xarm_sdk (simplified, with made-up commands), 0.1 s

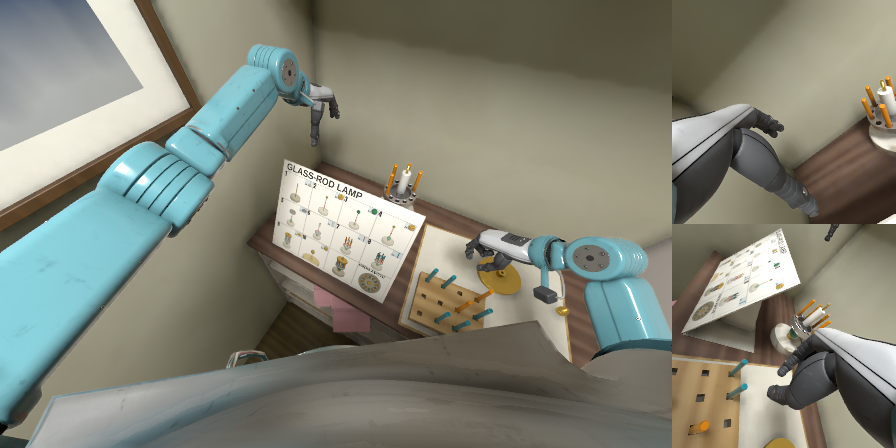R 292 -386 195, 2 1 -100, 93 37 2, 8, tips 15 31 124, 15 64 125, 7 43 74. L 656 -57 355, 10 -11 -99, -80 58 -15, 96, tips 15 12 123, 21 -106 124, 4 -106 125. Base. Camera 100 -10 701, 57 -8 -82, -14 -99 0
right.set_servo_cartesian([291.7, -385.5, 194.5, 178.7, -0.2, 111.6])
right.set_gripper_position(70)
right.move_thumb(15.2, 30.5, 124.3)
right.move_index(15.1, 63.8, 125.1)
right.move_middle(6.8, 42.9, 73.7)
left.set_servo_cartesian([655.7, -57.1, 355.3, -171.4, -1.8, -126.2])
left.set_gripper_position(850)
left.move_thumb(15.2, 12.0, 123.1)
left.move_index(21.2, -105.7, 124.2)
left.move_middle(4.1, -106.2, 125.3)
base.move(0.0, 0.0, 0.0)

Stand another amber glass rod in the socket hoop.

right.set_servo_cartesian([247.3, -390.7, 168.5, 179.8, -0.2, 103.6])
right.move_thumb(15.4, 30.3, 124.3)
right.move_index(14.8, 63.7, 125.0)
right.move_middle(6.7, 42.2, 73.0)
left.set_servo_cartesian([655.5, -57.3, 355.5, -171.4, -1.7, -126.2])
